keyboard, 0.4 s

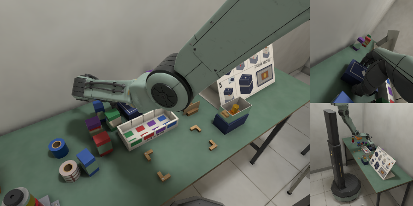R -112 598 604, 11 98 18, 77 -20 61, 80, tips 19 7 149, 27 105 150, 5 107 149, -16 110 146. Base. Camera 631, 1 70 72, 100 -2 0

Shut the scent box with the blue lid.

> f4 x14 thumb 0 3 0 index 0 -6 0 middle 0 -6 0 ring 0 -6 0
